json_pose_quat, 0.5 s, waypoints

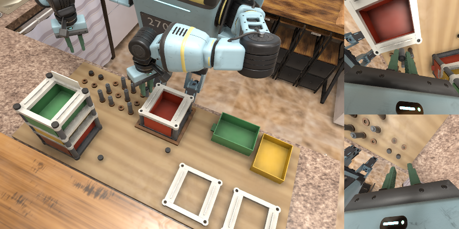R 333 -279 187, 0 0 -100, 72 -70 0, 31. L 379 49 166, 0 0 -100, 87 -49 1, 17. Base. Camera 851 343 845, -52 -21 -83, -44 90 5
{"right": {"position": [0.333, -0.279, 0.187], "rotation": [0.001, 0.921, 0.389, -0.001], "gripper": 0.031}, "left": {"position": [0.379, 0.049, 0.166], "rotation": [0.002, 0.862, 0.507, 0.001], "gripper": 0.017}, "base": [0.000, 0.000, 0.000]}

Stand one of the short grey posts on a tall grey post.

{"left": {"position": [0.420, 0.159, 0.170], "rotation": [-0.002, 0.861, 0.508, 0.000], "gripper": 0.000}}
